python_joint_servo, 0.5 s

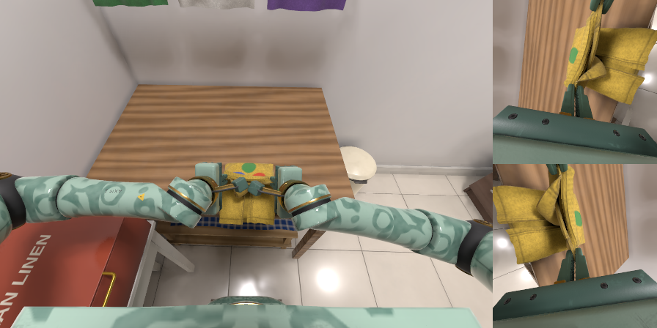R joints 42 34 -74 127 34 -100 18, 429 -76 148, 67 17 -72, 73 0 68, 5. L joints 61 35 -93 126 38 -94 31, 435 65 152, 66 -21 -72, -74 0 -68, 4. Torso joints 328. Base. Head 0 54. Camera 143 0 634, 58 0 -81, 0 -100 0
right.servo_j([0.738, 0.594, -1.299, 2.220, 0.585, -1.737, 0.312])
right.gripper.move(0.005)
left.servo_j([1.069, 0.608, -1.620, 2.199, 0.655, -1.646, 0.534])
left.gripper.move(0.004)
torso.move(0.328)
base.move(0.000, 0.000, 0.000)
head.move(0.002, 0.951)

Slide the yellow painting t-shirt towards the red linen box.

right.servo_j([0.602, 0.610, -1.465, 2.164, 0.135, -1.608, 0.401])
right.gripper.move(0.003)
left.servo_j([0.904, 0.596, -1.762, 2.156, 0.246, -1.651, 0.653])
left.gripper.move(0.003)
